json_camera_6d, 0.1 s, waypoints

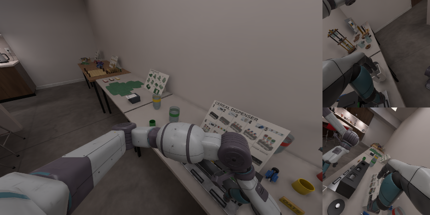R 568 169 320, -16 69 71, -58 -64 50, 60, tips 21 3 153, 21 112 154, 8 55 93. L 287 364 373, 1 82 58, -70 -40 59, 85, tips 21 -5 153, 30 -110 155, 6 -111 154. Base. Camera 683, 0 -83 -56
{"right": {"position": [0.568, 0.169, 0.320], "rotation": [-0.802, 0.330, -0.498, -0.577, -0.645, 0.501], "gripper": 0.060, "thumb": [0.021, 0.003, 0.153], "index": [0.021, 0.112, 0.154], "middle": [0.008, 0.055, 0.093]}, "left": {"position": [0.287, 0.364, 0.373], "rotation": [-0.712, 0.412, -0.568, -0.702, -0.403, 0.587], "gripper": 0.085, "thumb": [0.021, -0.005, 0.153], "index": [0.030, -0.110, 0.155], "middle": [0.006, -0.111, 0.154]}, "base": [0.000, 0.000, 0.000]}

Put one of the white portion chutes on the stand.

{"right": {"position": [0.568, 0.169, 0.320], "rotation": [-0.802, 0.331, -0.497, -0.577, -0.646, 0.500], "gripper": 0.061, "thumb": [0.021, 0.004, 0.153], "index": [0.021, 0.113, 0.154], "middle": [0.008, 0.055, 0.092]}, "left": {"position": [0.344, 0.389, 0.338], "rotation": [-0.703, 0.424, -0.571, -0.710, -0.394, 0.583], "gripper": 0.085, "thumb": [0.021, -0.005, 0.153], "index": [0.030, -0.111, 0.155], "middle": [0.006, -0.111, 0.154]}, "base": [0.000, 0.000, 0.000]}
